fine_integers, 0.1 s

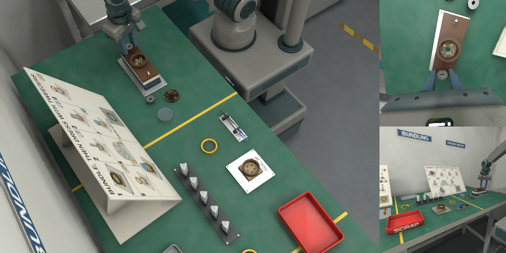R 434 -56 72, 0 0 -100, 95 31 0, 31. Camera 697 757 980, -25 -44 -86, -83 56 -5
43364,-5600,7198,18394,25458,-39,3061

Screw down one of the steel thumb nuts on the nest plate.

43365,-5593,7190,11431,29247,-36,3061
